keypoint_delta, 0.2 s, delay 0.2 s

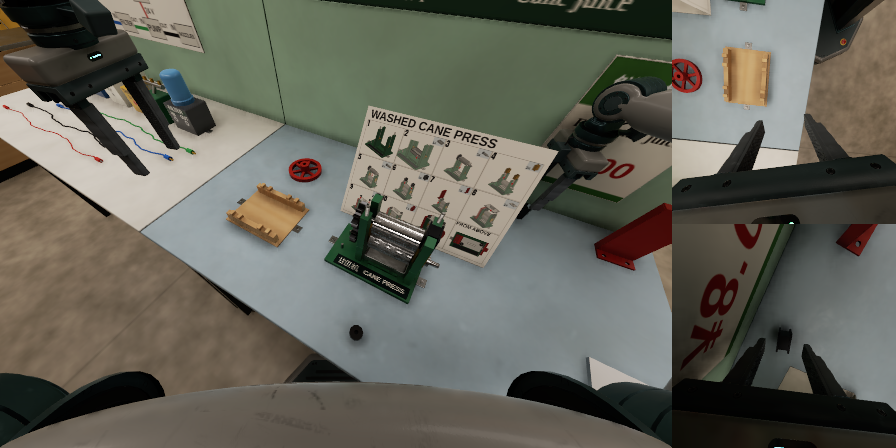R 553 455 445, 0 100 0, -19 0 -98, 64. L -331 249 350, 0 100 0, -26 0 -97, 69. Base. Head 0 52. Camera 1379, 0 80 61, 100 0 0

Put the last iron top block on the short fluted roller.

R498532501 L500500500 B500500500
